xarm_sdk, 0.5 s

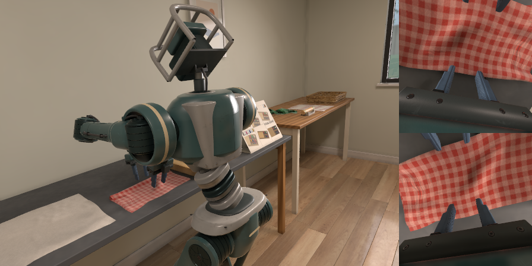R 326 2 850, 31 0 -95, 1 -100 0, 44. L 456 2 849, -15 0 -99, 0 100 1, 44. Base. Camera -569 630 1336, 68 -69 -25, -73 -68 -8
right.set_servo_cartesian([326.1, 1.5, 849.8, -180.0, -18.1, 0.6])
right.set_gripper_position(342)
left.set_servo_cartesian([456.3, 1.6, 849.4, 179.7, -8.5, -179.7])
left.set_gripper_position(342)
base.move(0.0, 0.0, 0.0)

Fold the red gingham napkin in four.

right.set_servo_cartesian([327.0, 1.9, 843.6, -180.0, -18.1, 0.6])
left.set_servo_cartesian([455.1, 0.4, 842.2, 179.8, -8.3, -179.8])
base.move(0.1, 0.0, 0.0)
